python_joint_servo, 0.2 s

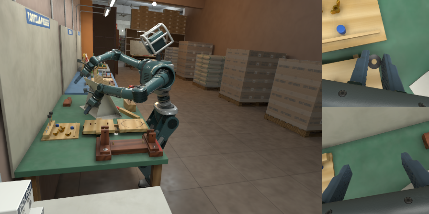R joints 111 22 -111 83 -108 62 71, 643 -94 1067, 65 -2 -76, -4 -100 0, 82. L joints 70 49 -80 101 -122 59 35, 562 180 908, 50 -22 -84, -39 -92 0, 21. Torso joints 397. Base. Camera 505 1602 1387, -30 -91 -29, -95 29 8
right.servo_j([1.934, 0.379, -1.934, 1.457, -1.876, 1.087, 1.246])
right.gripper.move(0.082)
left.servo_j([1.227, 0.849, -1.404, 1.771, -2.125, 1.026, 0.609])
left.gripper.move(0.021)
torso.move(0.397)
base.move(0.000, 0.000, 0.000)

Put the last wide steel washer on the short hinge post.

right.servo_j([1.934, 0.379, -1.934, 1.457, -1.877, 1.087, 1.247])
left.servo_j([1.237, 0.980, -1.414, 1.971, -2.054, 1.005, 0.515])
left.gripper.move(0.017)
